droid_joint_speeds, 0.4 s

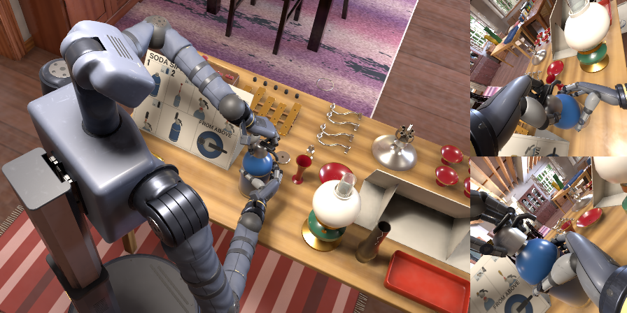R joints 2 26 -37 89 -141 -10 -111, 515 -65 143, 38 92 -13, 92 -38 1, 93, tips 14 -13 123, 22 95 125, 5 95 125, -11 95 121, -26 91 109. L joints 83 17 -104 101 44 -59 72, 512 -57 238, 0 0 -100, -88 48 0, 42, tips 20 -19 124, 21 -76 125, 2 -76 125, -12 -69 122, -27 -71 109. Torso joints 827. Base. Camera -195 -606 1392, 43 40 -81, 75 -65 8

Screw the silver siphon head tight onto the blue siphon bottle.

[0.00, 0.00, 0.00, 0.00, 0.00, 0.00, 0.00, 0.23, 0.009, -0.005, 0.000, 0.000, 0.000, 0.000, -0.001, 0.000, -0.003, 0.000, 0.000, 0.000, -0.002, -0.003, 0.002, 0.01, 0.02, -0.01, 0.00, 0.03, 0.06, -0.10, 0.72, -0.004, -0.002, -0.001, 0.000, -0.005, 0.004, 0.003, 0.002, 0.000, 0.000, 0.012, -0.002, 0.000, 0.000, 0.000, 0.000, 0.000, 0.000, 0.000]
